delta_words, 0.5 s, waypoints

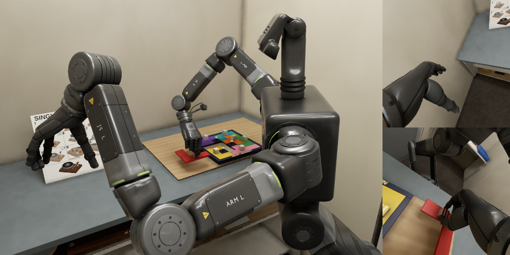R -3 590 1162, 0 100 0, 41 0 -91, 8, tips 15 30 124, 16 62 125, 7 44 67, -10 40 59, -21 40 54. L -276 300 566, 0 100 0, 98 0 -17, 96, tips 15 12 123, 21 -106 124, 4 -106 125, -13 -107 122, -28 -104 102. Base. Camera 680, -1 38 93, 100 4 0

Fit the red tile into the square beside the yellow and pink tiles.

R right 24 up 8 away 49 cw 43 close 8t502513496i502489496m500501496r499502497l500501498 L away 1 tipaway 0 B500500500
